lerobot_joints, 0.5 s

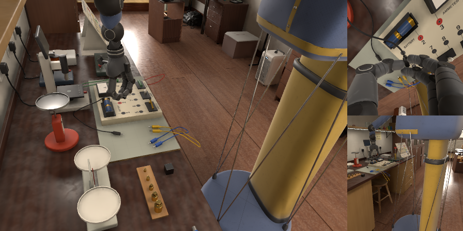R joints 93 26 -129 101 -53 1 -69, 687 -145 880, -9 1 -100, -62 -78 4, 0, tips 0 -13 159, 15 14 162, -15 1 156. Torso joints 890. Base. Camera 734 730 1431, -24 -77 -59, -97 24 9
{"j1.pos": 93.4, "j2.pos": 26.4, "j3.pos": -129.4, "j4.pos": 100.7, "j5.pos": -53.1, "j6.pos": 1.2, "j7.pos": -69.4, "grip.pos": 0, "thumb_x.pos": 0.0, "thumb_y.pos": -12.9, "thumb_z.pos": 158.9, "index_x.pos": 15.2, "index_y.pos": 13.7, "index_z.pos": 161.7, "middle_x.pos": -15.2, "middle_y.pos": 0.6, "middle_z.pos": 155.8, "t1.pos": 890.5, "forward.pos": 0.0, "left.pos": 0.0, "turn_left.pos": 0.0}

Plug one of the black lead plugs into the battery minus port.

{"j1.pos": 91.0, "j2.pos": 22.2, "j3.pos": -136.5, "j4.pos": 114.2, "j5.pos": -50.2, "j6.pos": -47.0, "j7.pos": -58.8, "grip.pos": 0, "thumb_x.pos": 0.0, "thumb_y.pos": 3.2, "thumb_z.pos": 148.8, "index_x.pos": 15.2, "index_y.pos": -7.4, "index_z.pos": 149.6, "middle_x.pos": -15.2, "middle_y.pos": -4.0, "middle_z.pos": 152.7, "t1.pos": 888.8, "forward.pos": -0.1, "left.pos": -0.1, "turn_left.pos": 0.0}
